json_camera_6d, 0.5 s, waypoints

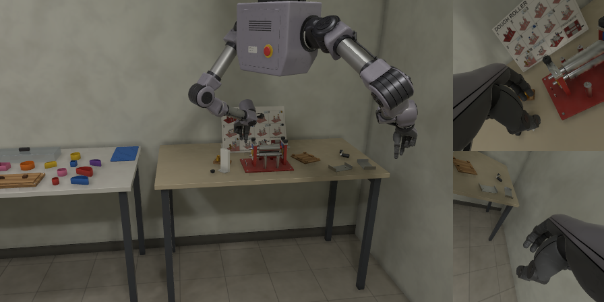R 680 9 1479, 0 94 34, 55 -28 79, 36, tips 15 21 125, 23 72 126, 5 72 125, -11 40 66, -27 38 59. L 97 -64 2006, 1 94 34, 20 33 -92, 37, tips 15 -21 124, 23 -73 125, 5 -73 125, -11 -40 66, -27 -38 60. Base. Camera 822, 0 -94 -34
{"right": {"position": [0.680, 0.009, 1.479], "rotation": [-0.838, -0.186, 0.514, 0.546, -0.285, 0.788], "gripper": 0.036, "thumb": [0.015, 0.021, 0.125], "index": [0.023, 0.072, 0.126], "middle": [0.005, 0.072, 0.125], "ring": [-0.011, 0.040, 0.066], "little": [-0.027, 0.038, 0.059]}, "left": {"position": [0.097, -0.064, 2.006], "rotation": [0.981, -0.072, 0.183, 0.196, 0.332, -0.923], "gripper": 0.037, "thumb": [0.015, -0.021, 0.124], "index": [0.023, -0.073, 0.125], "middle": [0.005, -0.073, 0.125], "ring": [-0.011, -0.040, 0.066], "little": [-0.027, -0.038, 0.060]}, "base": [0.000, 0.000, 0.000]}

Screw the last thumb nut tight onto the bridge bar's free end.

{"right": {"position": [0.680, 0.009, 1.479], "rotation": [-0.838, -0.187, 0.513, 0.546, -0.284, 0.788], "gripper": 0.036, "thumb": [0.015, 0.021, 0.125], "index": [0.023, 0.072, 0.126], "middle": [0.005, 0.072, 0.125], "ring": [-0.012, 0.040, 0.066], "little": [-0.027, 0.038, 0.059]}, "left": {"position": [0.051, -0.037, 2.000], "rotation": [0.680, -0.244, 0.691, 0.733, 0.229, -0.641], "gripper": 0.037, "thumb": [0.015, -0.021, 0.124], "index": [0.023, -0.073, 0.125], "middle": [0.005, -0.072, 0.125], "ring": [-0.011, -0.040, 0.065], "little": [-0.027, -0.038, 0.060]}, "base": [0.000, 0.000, 0.000]}
